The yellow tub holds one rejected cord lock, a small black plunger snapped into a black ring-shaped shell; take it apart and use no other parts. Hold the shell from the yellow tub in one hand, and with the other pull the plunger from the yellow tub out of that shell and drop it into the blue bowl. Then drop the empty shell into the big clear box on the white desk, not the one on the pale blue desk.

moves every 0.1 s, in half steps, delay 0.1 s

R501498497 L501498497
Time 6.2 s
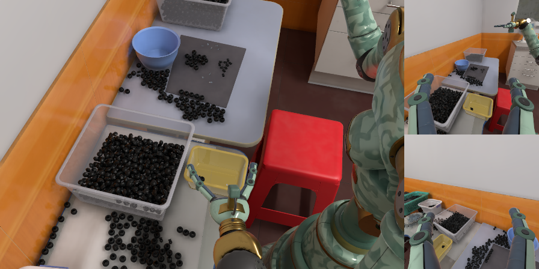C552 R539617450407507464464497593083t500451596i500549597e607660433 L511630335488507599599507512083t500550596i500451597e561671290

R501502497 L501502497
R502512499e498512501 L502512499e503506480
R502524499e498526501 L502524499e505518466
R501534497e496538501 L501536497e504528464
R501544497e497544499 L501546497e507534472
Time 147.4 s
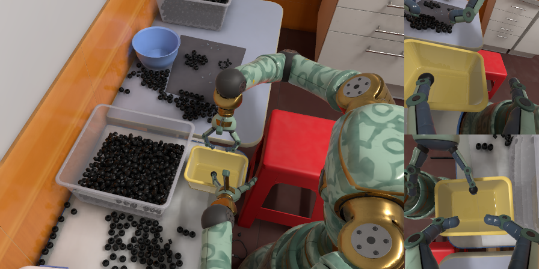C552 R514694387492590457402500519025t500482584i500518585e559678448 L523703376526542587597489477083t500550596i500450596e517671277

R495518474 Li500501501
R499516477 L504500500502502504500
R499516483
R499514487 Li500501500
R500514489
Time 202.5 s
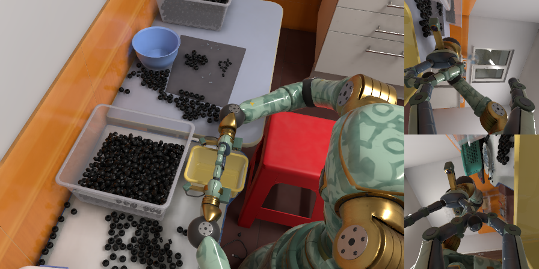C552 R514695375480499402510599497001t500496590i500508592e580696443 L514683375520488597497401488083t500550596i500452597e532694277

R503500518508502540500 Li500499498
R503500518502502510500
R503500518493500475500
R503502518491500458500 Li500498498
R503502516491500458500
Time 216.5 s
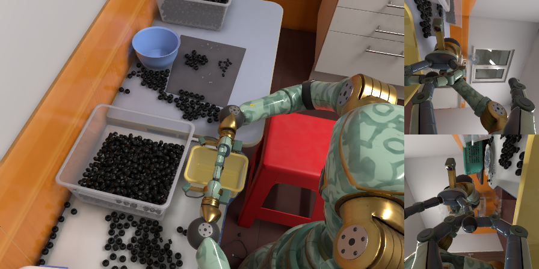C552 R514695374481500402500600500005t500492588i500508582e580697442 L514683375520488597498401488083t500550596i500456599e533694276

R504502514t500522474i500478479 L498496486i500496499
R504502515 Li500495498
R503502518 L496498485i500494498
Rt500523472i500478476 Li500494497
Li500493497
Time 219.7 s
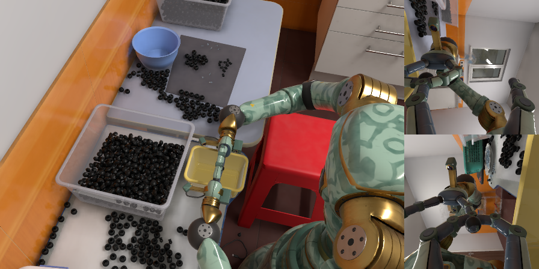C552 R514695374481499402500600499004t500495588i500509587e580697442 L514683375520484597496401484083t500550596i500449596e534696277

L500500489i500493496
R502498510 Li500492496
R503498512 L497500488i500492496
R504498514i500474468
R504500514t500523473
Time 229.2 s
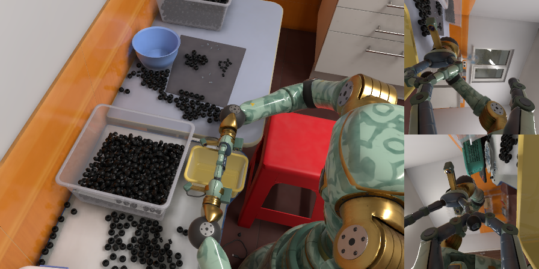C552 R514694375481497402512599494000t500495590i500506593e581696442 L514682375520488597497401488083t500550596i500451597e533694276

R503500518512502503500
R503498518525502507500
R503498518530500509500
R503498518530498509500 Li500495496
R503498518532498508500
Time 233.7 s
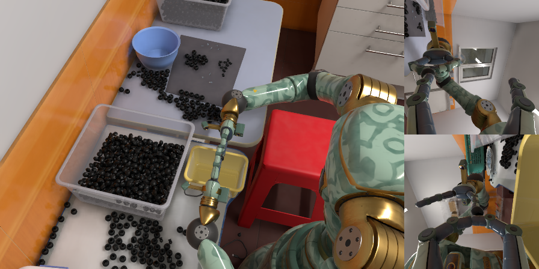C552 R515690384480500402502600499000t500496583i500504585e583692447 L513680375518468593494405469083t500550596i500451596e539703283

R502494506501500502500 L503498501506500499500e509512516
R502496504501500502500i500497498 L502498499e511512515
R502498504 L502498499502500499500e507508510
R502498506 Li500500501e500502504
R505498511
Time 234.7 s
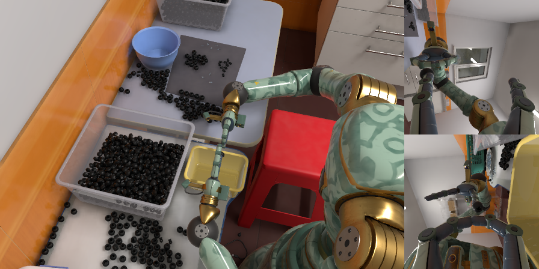C552 R516689390480500402500600500000t500496583i500504585e586690448 L513679376518463591493407464083t500550596i500450597e541706286

hold
hold
Rt500500501i500499500 Li500500499
Rt500491509i500508509
Rt500473515i500528515
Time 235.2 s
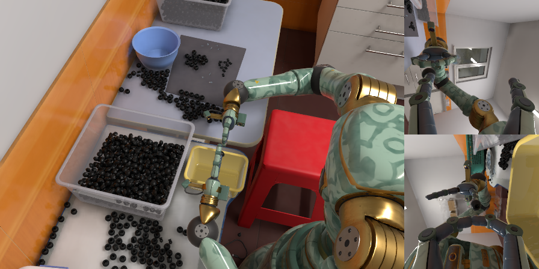C552 R516689391480500402500600500000t500496584i500505585e586689449 L513679376518463591493407464083t500550596i500452597e541706286

Rt500461512i500539512
Rt500463504i500536504 Li500499500
Ri500524497
Ri500511497
hold
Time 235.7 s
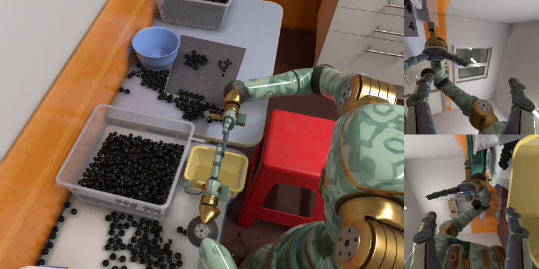C552 R516689391480500402500600500083t500451597i500548598e586689449 L513679376518463591493407464083t500550596i500450596e541706286

hold
R502498499496498502500t500509500i500488500 L502496499
R500498500492498501500t500512500i500487500 L502494499
R501496497489496500500t500511499 L501492497
R501496497489496500500t500508499i500493498 L501492497
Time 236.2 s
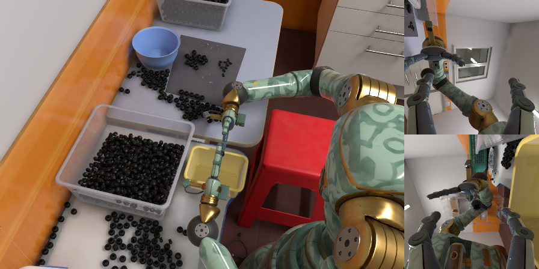C552 R516689391481496402500600496069t500459597i500539598e586690448 L513679376518463591493407464083t500550596i500450596e541706286

R501496497489498500500t500507499i500491499 L501492497
R502496499489498500500t500506500i500489500 L502492499
R502496499487496501500t500505500i500488500 L502492499i500500501
R501496497488496503500t500506500i500488500 L502492499
R501496497488498503500t500507500i500495500 L501492497i500501501
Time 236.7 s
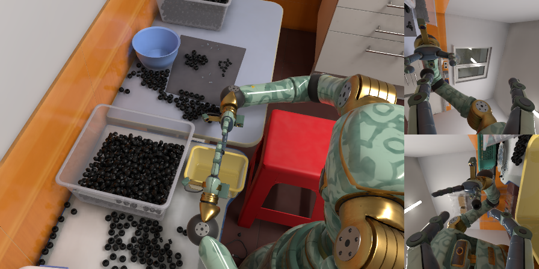C552 R516688391484485402499599485045t500469596i500525597e585694445 L513677376518463591493407464083t500550596i500450597e540705286

R501496497489498500500t500507500i500495500 L504492498
R501496497489498500500t500507500 L504492498
R501496497489498500500 L502492499i500501500
R501496497494498501500 L501492497
R502496495t500506499i500490498 L501492497i500500499
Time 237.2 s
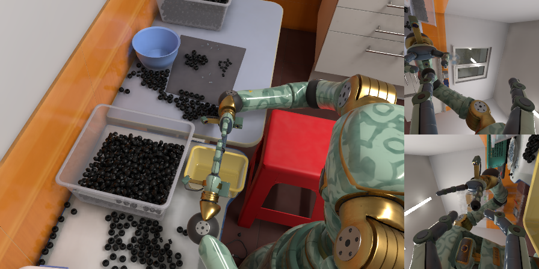C552 R516687390486475404499597475029t500479596i500519597e584697442 L513675376518463591493407464083t500550596i500451598e540705286

R501496493498498501500t500501500i500499500 L502492499
R501498493t500501500i500501500 L502492499
R500498496e494496502
R502496495
R500496496
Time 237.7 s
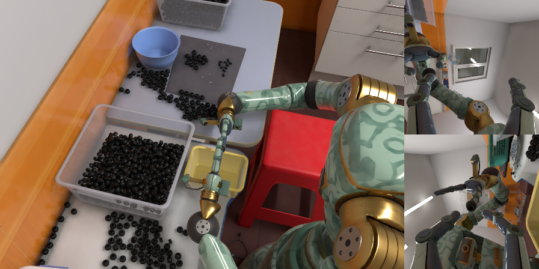C552 R516687389487474404499597474025t500481596i500517597e583697442 L513674376518463591493407464083t500550596i500451597e539704285

R501498493 Li500499500
R501498493
hold
R500496496
R500496496
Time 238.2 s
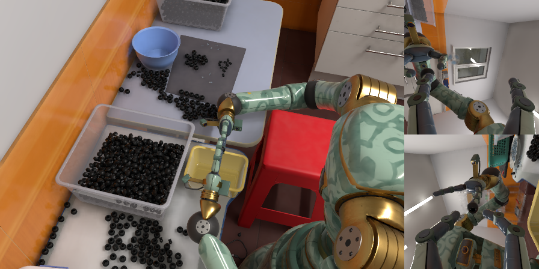C552 R515686388488474404499597474026t500481596i500518597e583697442 L513674376518463591493407464083t500550596i500450596e539704285

hold
Li500501500
hold
hold
hold
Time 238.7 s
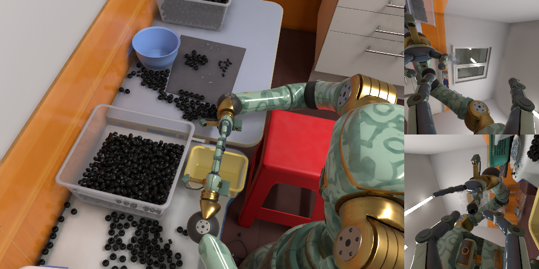C552 R515686388488474404499597474026t500481596i500518597e583697442 L513674376518463591493407464083t500550596i500451597e539704285

R503500497
R501498491
R501496487
R500494485
R500496485
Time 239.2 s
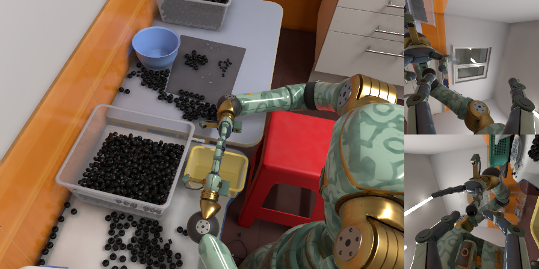C552 R515686386488474404499597474026t500481596i500518597e582698441 L513674376518463591493407464083t500550596i500451597e539704285

hold
Li500499500
hold
Rt500505500i500495500
R501498497
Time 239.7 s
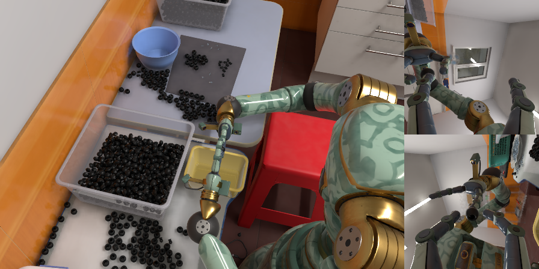C552 R515686384488474404499597474026t500481596i500518597e582698441 L513674376518463591493407464083t500550596i500450596e539704285

Rt500505500i500495500
Rt500505500i500495500 Li500501501
Rt500505500i500495500
Rt500505500i500495500
Rt500503499i500494498
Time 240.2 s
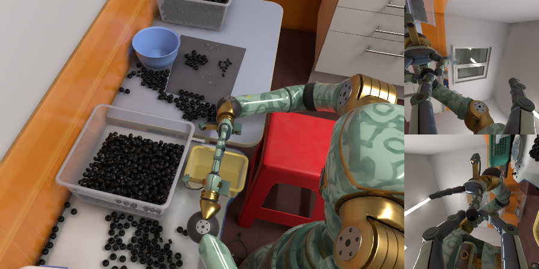C552 R515686384488474404499597474013t500488597i500512597e582698441 L513674376518463591493407464083t500550596i500450597e539704285

R502498499t500508496i500486493
Rt500513493i500479488
Ri500480489
Rt500514493i500480490 Li500500499
hold
hold
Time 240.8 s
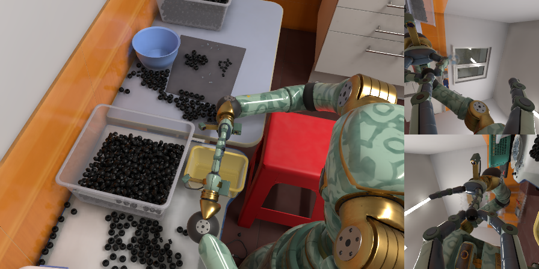C552 R515685384488474404499597474011t500489596i500511596e582698441 L513674376518463591493407464083t500550596i500451597e539704285

L501498497
R503498501
L500498496
R503498503
L500500496
hold
R503500503 L499500494
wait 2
L500498496i500501501
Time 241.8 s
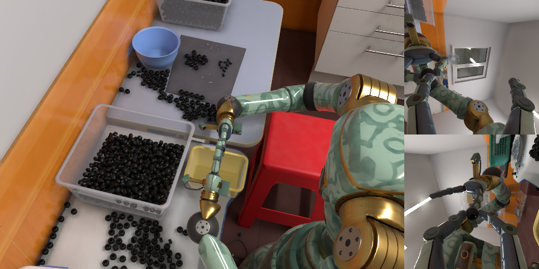C552 R515685384488474404499597474011t500490596i500511597e582698441 L513674376518463591492407463083t500550596i500450596e539704286

hold
R503500503506500498500 L501500497494500502500
R503500501512502497500 L502502499488500503500
R503500501516502497500 L502502499486498504500i500502500
R501500502516500497500t500512494i500478488 L502502499488498503500i500501500
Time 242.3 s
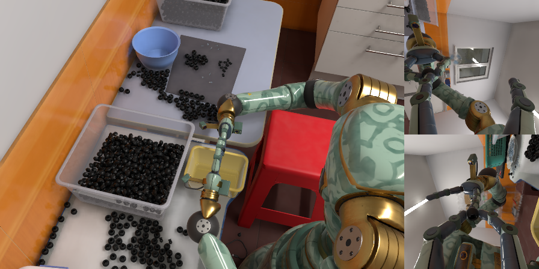C552 R515686384486480403500598480011t500490596i500512597e582697442 L513674376519467593493406468083t500550596i500451597e538703285

R501500502516500497500 L500502500488500503500
R503500501516500497500 L500502500486500504500i500499500
R503500501515500496500 L503502501486500504500
R502502499515500496500 L503502501486500504500i500497499
R502502499516500497500 L503502501486500504500i500496498
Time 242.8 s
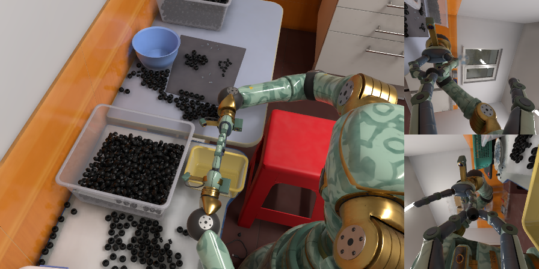C552 R515686384486494401503600493010t500490595i500512597e581692446 L513675377519477596495403478083t500550596i500454598e534699282

R502500499516500497500 L503502501486500504500i500495498
R502500499516500497500 L503504503486500504500i500494498
R502500499516500497500 L501502502488500503500
R502500499510500498500t500510496 L502502499i500492497
L502500499i500491496
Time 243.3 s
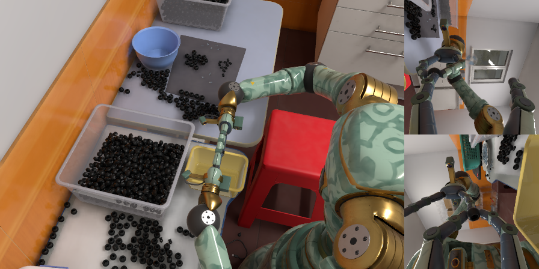C552 R515687384486508401505600507010t500491595i500512598e580688449 L513676379519488597498401488083t500550596i500456598e530694280

Li500490496
Li500489495
Li500488495
Li500487495
R503496501502500499500 Li500487495
L500500496i500486494
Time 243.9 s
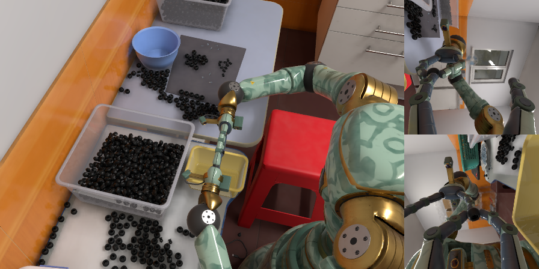C552 R515687384486508401506600508010t500492595i500513598e580688449 L513676379519488597498401488083t500550596i500454598e530693280

Li500486493
R503496501 L502500495i500485492
L502500495i500484492
Li500483492
R503496501t500509496i500476486 Li500482491
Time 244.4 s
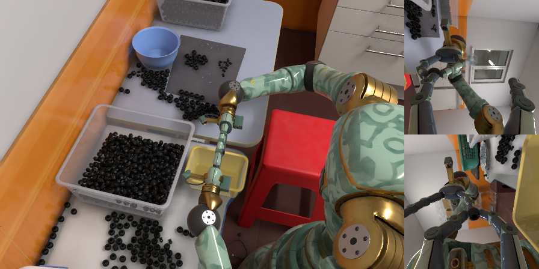C552 R515687384486509401506599508011t500491595i500513598e580687449 L514676378519487597498401488083t500550596i500455598e530694279

hold
Li500481489
Rt500511496i500472482
Rt500514493i500468477 Li500480488
Ri500468476 Li500479487
Rt500514492 Li500479486
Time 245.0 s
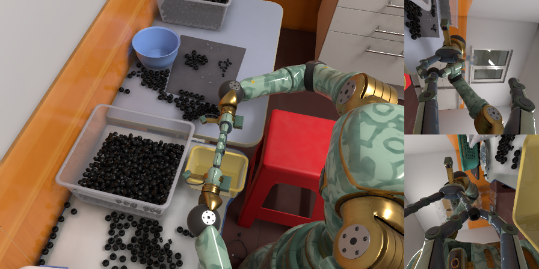C552 R515687384486509401506599508010t500492595i500513598e580687449 L514676378519487597498401487083t500550596i500454599e530694279

Ri500469477 Li500478485
Rt500514493 Li500478484
Li500479484
L500502496496500500500i500480485
R503498501504500500500 L501504497492500501500i500482486
R503500501508500499500 L500506500490500502500i500483487
R501500502510500498500 L500508500488500503500i500484487
R501502502512500497500 L500508500486500504500i500485488
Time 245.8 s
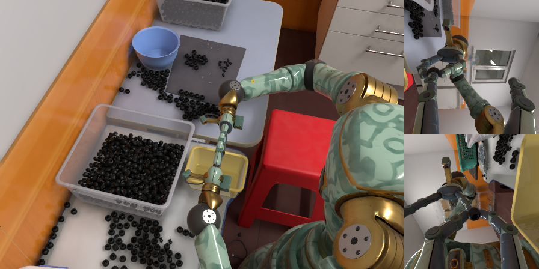C552 R515687384486512402506599511010t500492595i500513598e580686450 L514676379519490598498400491083t500550596i500454599e529692279

R503502503512500497500 L502508499486500504500
R503502503513500499500t500517491i500470478 L501508497486500504500i500483491
R502500504511500500500 L501508497486500504500i500482492
R502502504510500498500 L499508498486498504500i500480492
R502502504512500497500 L501508497486500502500i500479492
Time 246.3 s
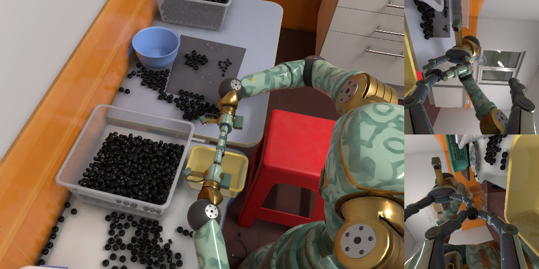C552 R515689384487522403508597521010t500490597i500511597e578684451 L514678380520500598500400500082t500550596i500456595e525687278

R503500503512500497500 L501508497486500502500i500478491
R503500503512500497500 L502508499486500504500i500477490
R503500501511500500500 L502506499486500504500i500475488
R501500502 L501506497i500474487
Li500473486
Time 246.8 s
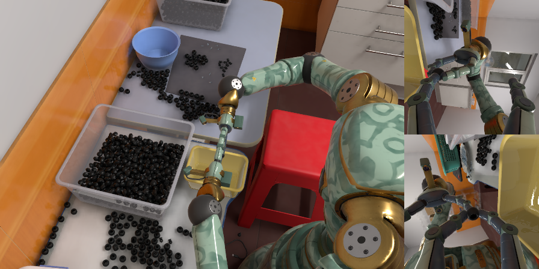C552 R515690384487531406510595529010t500491596i500512597e577682452 L514680381519509598502400509082t500550596i500457598e521682278

R503496501502500499500
hold
Rt500514493 Li500474483
Rt500517491 L502498499498500501500i500503501
Rt500519489i500474482 L502498499i500514509
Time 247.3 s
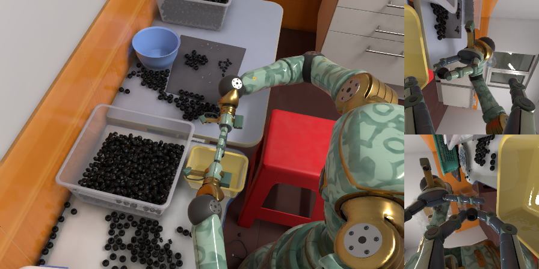C552 R515690384487532406511594531008t500490596i500509595e577681452 L514681381519512597502401512083t500550596i500436588e521681278

Rt500518491i500479487 L501498497t500491500i500527509
Rt500517492i500481489 L501496491t500488500i500521504
Rt500516492i500482490 L500494485t500489500i500514500
Rt500516493i500483491 L499492483t500493500i500508499
Rt500515493 L498490481t500496500i500510500
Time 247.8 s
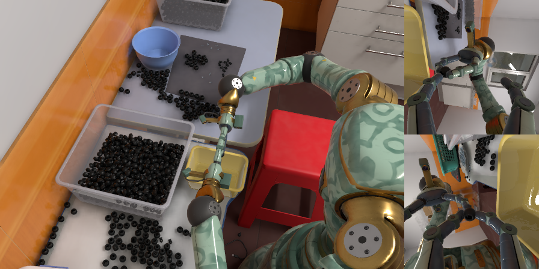C552 R515690384487533406511594531010t500488597i500508595e577681452 L514681380519513597503401513068t500540597i500461598e522681276

Ri500484492 L498490479t500497500i500511500
R502496499504500505500 L498490479t500497500i500511500
R500494500512498512500 L498490479t500495500i500511500
R498492501516498517500t500514493i500484492 L498492479499500503500t500493500i500511500
R500490500519498520500i500484493 L497490482496500506500t500491500i500505500
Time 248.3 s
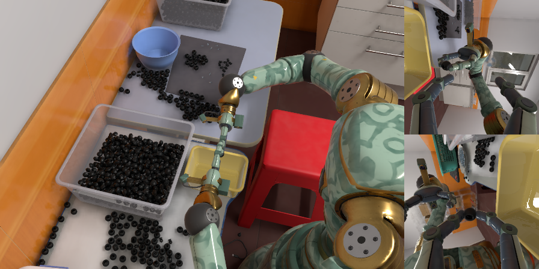C552 R515690384487536408506593535010t500488597i500509595e577681453 L512678374519513597502401513046t500532597i500476597e524679272

R500490500522496521500 L496490486495500509500t500491500i500505500
R500490500522496521500 L499494492496498511500t500490500
R498490501521496519500 L499496498495498513500t500497499i500508498
R497490499521494519500 L500494500495500513500t500493498i500513496e489480500
R497490499521494519500 L498494501494500511500t500497500i500499500
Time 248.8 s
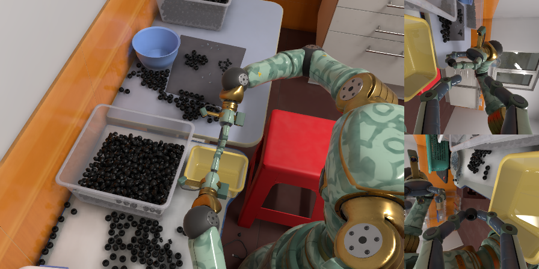C552 R514688385481550415488585552011t500489596i500510596e575677454 L511677371517518597511402517024t500520597i500484597e524676270

R500490500521494519500 L498496501494500511500
R500490500521494519500 L500496500495500513500
R500490500523492518500 L500496500495500513500
R500490500522492517500 L498496501494500511500i500499500
R497490499522492517500 L499496503494500511500
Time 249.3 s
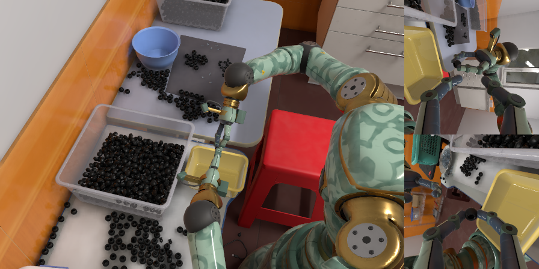C552 R513686385477561424473571565011t500489596i500510596e572675454 L511676371515525596520404521021t500517597i500484597e522671270

R497490499522490517500 L501496502492500512500
R500490500524490516500 L501496502492500512500
R500490500523490514500 L500496500494500511500
R499490498523490514500 L500494500495500513500
R497490499523488514500 L499496503493500514500
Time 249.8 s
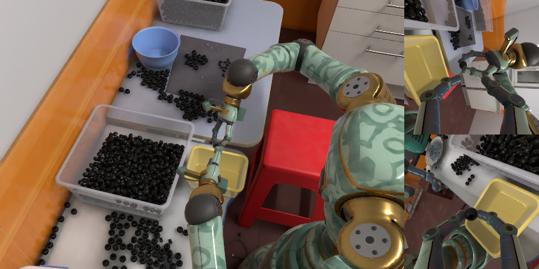C552 R512684385473573437456549575011t500489596i500510596e567673453 L510675372512533594531409528022t500517597i500484597e520668271

R498490501523488514500 L499496503492502512500
R500490500525488513500 L500498504493502509500
R500490500524488511500 L501500508495500509500
R499490498524488511500 L502502510498500505500
R497490499524486511500 L504502509499500503500
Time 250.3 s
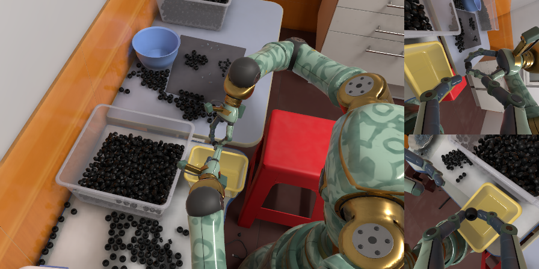C552 R511682386470581450444527578011t500489596i500510596e561670452 L509675373509539592540414533022t500517597i500484597e518665272

R499492498522486510500 L504502509
R500492500518490507500 L504502509
R500494500515494504500 L503502507
L503502507
L503502507
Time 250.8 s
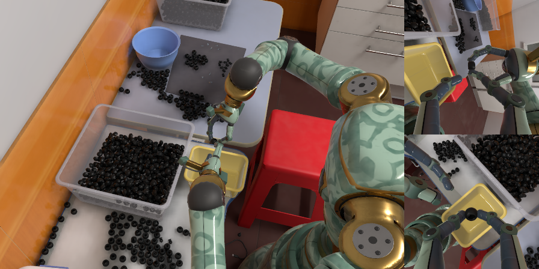C552 R510680386467587464434506575011t500489596i500510596e556668450 L509676376508540591542415533022t500517597i500484597e517666275

L503502507
L502500506
hold
hold
hold
